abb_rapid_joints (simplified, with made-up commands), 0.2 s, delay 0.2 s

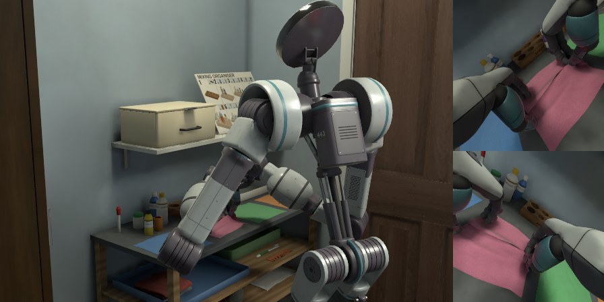R joints 30 12 -35 120 8 -86 15, 557 38 41, 0 -1 -100, 90 43 -1, 0, tips 25 57 148, 29 75 153, 7 59 153. L joints 17 37 -25 134 6 -86 48, 497 195 27, 0 0 -100, -99 -13 0, 53, tips 21 -21 153, 30 -95 155, 6 -95 154. Torso joints 510. Base. Camera -1296 1068 718, 86 -47 -19, -48 -88 0
T_ROB_R: MoveAbsJ [29.9,12.0,-34.8,120.3,7.9,-86.3,14.7], v10, fine, tool0;
T_ROB_R: g_MoveTo 0.0;
T_ROB_R: Set_thumb [25.2,56.9,148.4];
T_ROB_R: Set_index [29.1,74.6,152.9];
T_ROB_R: Set_middle [7.4,58.6,153.5];
T_ROB_L: MoveAbsJ [16.6,36.8,-25.4,133.6,5.6,-85.9,48.0], v10, fine, tool0;
T_ROB_L: g_MoveTo 53.4;
T_ROB_L: Set_thumb [21.1,-21.0,153.2];
T_ROB_L: Set_index [29.6,-94.7,154.6];
T_ROB_L: Set_middle [5.7,-94.9,154.3];
Set_torso [510.4];
Set_base [0.0,0.0,0.0];

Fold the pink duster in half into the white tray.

T_ROB_R: Set_thumb [25.5,74.6,140.0];
T_ROB_R: Set_index [28.9,60.4,147.6];
T_ROB_R: Set_middle [7.2,49.7,148.4];
T_ROB_L: MoveAbsJ [16.2,36.7,-25.4,133.2,5.4,-85.4,48.1], v10, fine, tool0;
T_ROB_L: g_MoveTo 53.7;
T_ROB_L: Set_thumb [21.2,-20.7,153.2];
T_ROB_L: Set_index [29.6,-94.8,154.6];
T_ROB_L: Set_middle [5.8,-95.0,154.3];
